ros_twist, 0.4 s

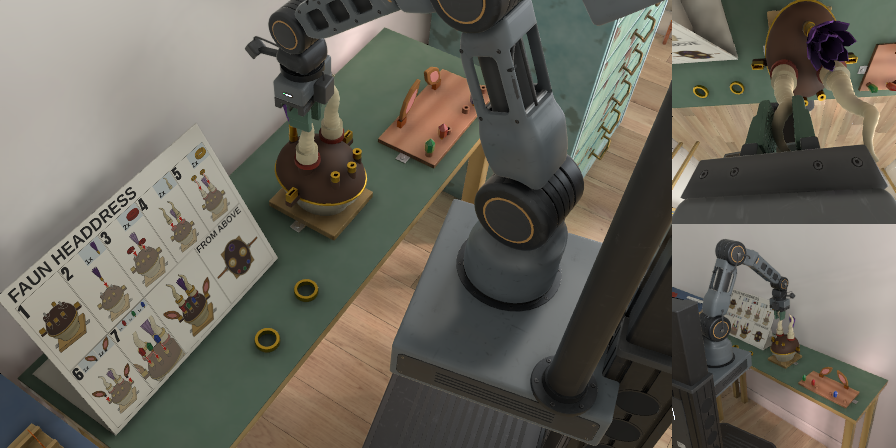R 448 -114 253, 0 -1 -100, -9 -100 1, 21. Base. Camera 32 754 1152, 24 -58 -78, -92 -38 0

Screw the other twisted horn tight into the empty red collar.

twist: {linear: {x: 0.000, y: 0.000, z: 0.000}, angular: {x: 0.00, y: 0.00, z: -0.01}}
gripper: {position: 0.038}
cmd_vel: {linear: {x: 0.000, y: 0.000}, angular: {z: 0.000}}
